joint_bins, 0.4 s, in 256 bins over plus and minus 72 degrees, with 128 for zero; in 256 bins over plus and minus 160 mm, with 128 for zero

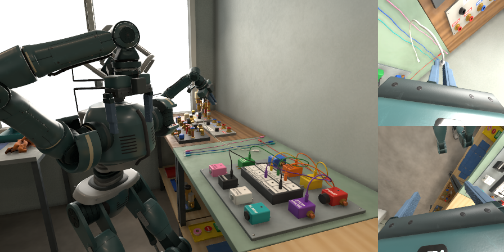R joints 156 45 -110 107 -38 105 -119, 299 -190 367, 0 0 -100, 0 100 0, 110. L joints 94 139 -51 127 81 -101 -18, 116 603 279, 24 58 -78, -10 82 57, 10. Torso joints 295. Base. Camera 750 -601 519, -54 80 -27, 83 55 -3

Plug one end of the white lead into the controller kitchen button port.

128 128 128 128 128 128 128 255 127 113 125 134 141 135 72 0 128 128 128 128
